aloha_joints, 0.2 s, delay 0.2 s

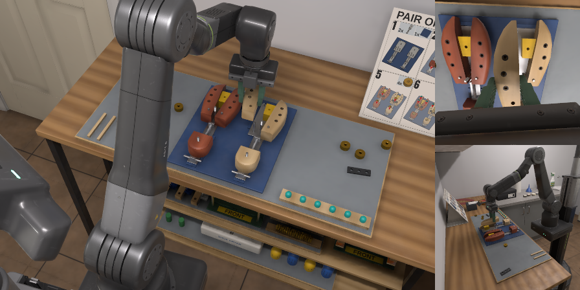R joints 7 35 80 0 65 -8, 560 -124 121, -1 1 -100, 3 -100 -1, 37. Torso joints 453. Base. Camera -282 -285 993, 60 18 -78, 28 -96 0
[0.119, 0.614, 1.394, 0.008, 1.140, -0.148, 0.34, 0.453, 0.000, 0.000, 0.000]

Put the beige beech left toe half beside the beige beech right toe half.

[0.138, 0.649, 1.379, -0.005, 1.116, -0.153, 0.25, 0.453, 0.000, 0.000, 0.000]
